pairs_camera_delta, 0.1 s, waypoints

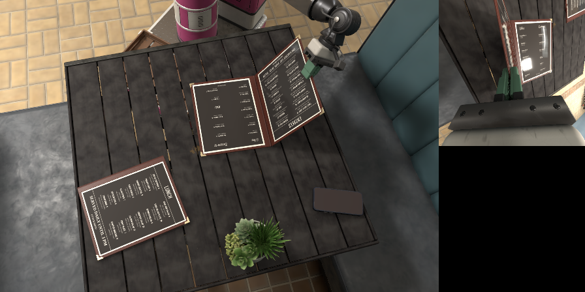R 281 -230 1135, -44 70 57, -83 -8 -54, 2. Camera 1144, 3 -40 -92

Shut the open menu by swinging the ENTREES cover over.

position x=-131 y=+9 z=-43 rotation rx=+4.4 ry=+23.6 rz=-10.0 grip=-2
